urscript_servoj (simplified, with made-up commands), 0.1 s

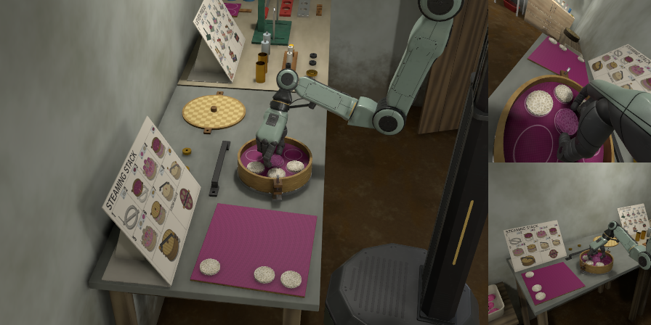R joints 3 6 102 37 -98 -71, 505 104 53, 0 0 -100, 23 97 0, 35, tips 20 19 137, 21 93 137, 8 54 76, -13 51 67. Torso joints 698. Base. Camera 175 1644 1214, 22 -77 -60, -96 -27 0
servoj([0.0471, 0.1054, 1.7831, 0.6405, -1.7169, -1.2385])
rq_move(177)
set_thumb([0.020, 0.019, 0.137])
set_index([0.021, 0.093, 0.137])
set_middle([0.008, 0.054, 0.076])
set_ring([-0.013, 0.051, 0.067])
set_torso([0.698])
set_base([0.000, 0.000, 0.0000])

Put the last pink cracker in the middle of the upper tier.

rq_move(175)
set_thumb([0.019, 0.018, 0.138])
set_index([0.020, 0.094, 0.138])
set_middle([0.008, 0.053, 0.083])
set_ring([-0.013, 0.049, 0.073])
set_base([0.000, 0.000, -0.0003])
